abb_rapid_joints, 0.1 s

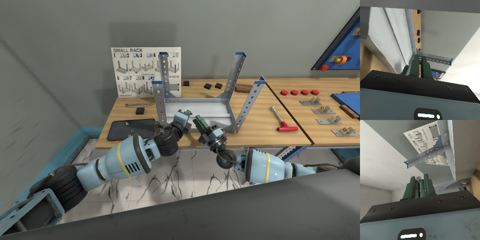R joints 45 45 -70 101 -90 -45 59, 528 -162 115, 89 39 25, 12 32 -94, 21. L joints 65 11 -77 94 -14 -47 -31, 549 -120 139, 80 -54 -26, 14 -26 96, 6. Torso joints 478. Base. Head -10 49. Camera 140 -13 577, 65 -11 -75, -17 -99 0
T_ROB_R: MoveAbsJ [44.7,44.8,-70.2,100.5,-90.1,-44.8,58.6], vmax, fine, tool0;
T_ROB_R: g_MoveTo 20.9;
T_ROB_L: MoveAbsJ [64.9,10.7,-76.9,94.1,-14.3,-47.1,-30.6], vmax, fine, tool0;
T_ROB_L: g_MoveTo 6.2;
Set_torso [478.2];
Set_base [0.0,0.0,0.0];
Set_head [-9.8,48.7];

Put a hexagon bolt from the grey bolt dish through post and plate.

T_ROB_R: MoveAbsJ [45.6,44.5,-70.0,100.3,-89.6,-43.7,58.7], vmax, fine, tool0;
T_ROB_L: MoveAbsJ [64.9,10.8,-76.9,94.1,-14.3,-47.0,-30.6], vmax, fine, tool0;
T_ROB_L: g_MoveTo 0.0;
Set_base [0.2,0.0,0.0];
Set_head [-10.0,48.7];
